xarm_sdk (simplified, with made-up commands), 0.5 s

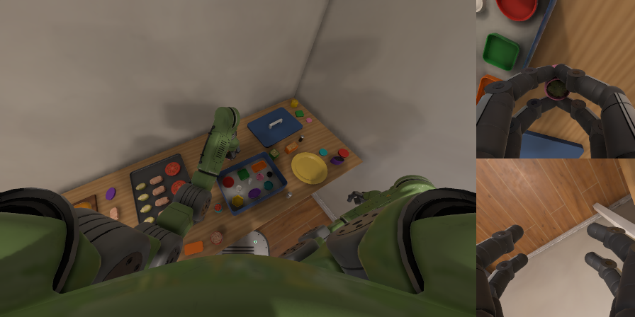R 240 -502 125, 0 0 -100, 100 -6 0, 67, tips 18 -42 147, 18 41 146, -18 42 146, -18 -42 146. L 510 41 137, 1 1 -100, 60 80 1, 0, tips 21 5 145, 18 -8 146, -18 -5 145, -18 7 146. Base. Head 0 60. Camera 99 -2 813, 49 0 -87, 0 -100 0
right.set_servo_cartesian([240.1, -502.0, 125.5, 179.9, 0.1, 86.8])
right.set_gripper_position(452)
right.move_thumb(18.3, -41.5, 146.6)
right.move_index(18.4, 41.5, 146.4)
right.move_middle(-18.4, 42.1, 146.4)
right.move_ring(-18.4, -41.5, 146.4)
left.set_servo_cartesian([510.0, 40.7, 136.9, 179.3, 0.4, 143.4])
left.set_gripper_position(0)
left.move_thumb(20.6, 5.4, 145.3)
left.move_index(18.4, -7.8, 145.7)
left.move_middle(-18.4, -4.8, 145.0)
left.move_ring(-18.4, 7.4, 145.5)
base.move(0.0, 0.0, 0.0)
head.move(0.1, 60.3)

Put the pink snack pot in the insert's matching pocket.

right.set_servo_cartesian([240.0, -501.9, 125.5, 179.9, 0.1, 86.8])
right.set_gripper_position(456)
right.move_thumb(18.3, -41.8, 146.6)
right.move_index(18.4, 41.8, 146.4)
right.move_middle(-18.4, 42.5, 146.4)
right.move_ring(-18.4, -41.9, 146.4)
left.set_servo_cartesian([451.8, -67.5, 142.1, 179.7, 0.5, 126.0])
left.move_thumb(18.7, -0.5, 142.5)
left.move_index(18.4, 3.0, 141.0)
left.move_middle(-18.4, 5.0, 140.3)
left.move_ring(-18.4, -3.9, 140.4)
base.move(0.1, -0.2, 0.0)
